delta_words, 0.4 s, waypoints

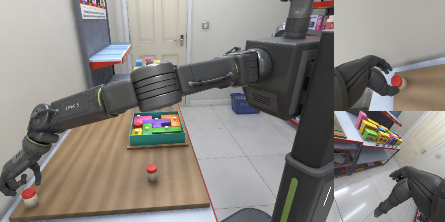R 517 248 1195, 0 100 0, -49 0 87, 81, tips 13 -10 103, 18 89 104, 3 90 105, -11 90 102, -24 88 86. L -385 402 436, 0 100 0, 82 0 57, 43, tips 12 -12 105, 20 -67 105, 5 -67 105, -8 -33 56, -18 -33 50. Base. Camera 490, -1 40 92, 100 2 0

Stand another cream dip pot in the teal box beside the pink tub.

R right 0t500500500 L right 1 down 19 away 1 tipright 1 close 1t500499500i500500500m500500500r500500500l500500500 B500500500
